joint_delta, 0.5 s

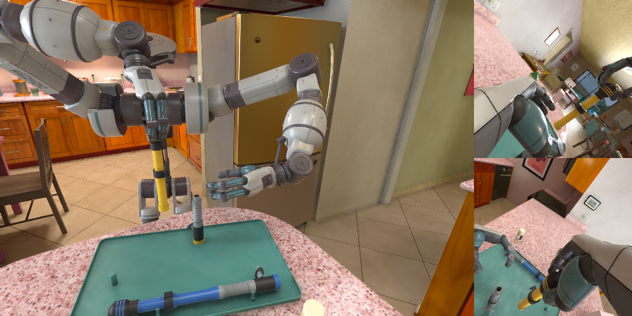R joints 147 29 -102 120 90 -70 78, 534 72 393, 4 1 -100, 97 25 4, 32, tips 22 30 153, 30 81 154, 6 82 154. L joints -25 120 8 111 35 53 131, 536 233 237, -42 -89 -19, -90 43 0, 64, tips 21 -16 153, 30 -100 155, 6 -101 154. Torso joints 542. Camera 1204 166 585, -91 17 -38, 17 98 2

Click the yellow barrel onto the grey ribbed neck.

R406478618408638604066485t502534489i498479492m501489496 L495505503504499498498501t500501500i500500500 T501
